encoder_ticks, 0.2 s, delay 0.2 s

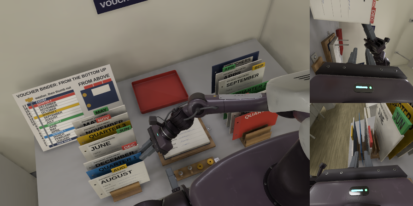R joints 53 17 -82 85 -39 4 -125, 403 192 166, -11 82 -56, 98 1 -18, 16. L joints -20 20 -65 82 83 33 -57, 315 119 131, 97 0 24, -24 0 97, 25. Torso joints 830. Base. Camera 6 198 1034, 56 -12 -82, -33 -94 -9
2646,2239,1114,3012,1609,2089,622,16,1819,2277,1311,2978,2995,2422,1403,25,830,0,0,2048

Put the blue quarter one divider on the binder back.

2644,2221,1108,2991,1615,2088,617,0,1819,2276,1311,2977,2995,2423,1404,25,830,0,0,2048
